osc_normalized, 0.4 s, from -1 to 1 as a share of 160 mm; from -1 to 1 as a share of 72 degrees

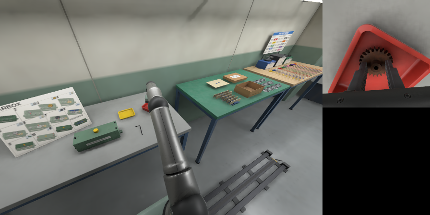R 759 -173 30, 15 -6 -99, 38 92 0, 32. Base. Camera 10 112 651, 70 -35 -62, -45 -90 0

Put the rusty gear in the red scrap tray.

[-0.019, 0.004, 0.210, 0.000, 0.000, 0.000, 0.41, 0.000, 0.000, 0.000]
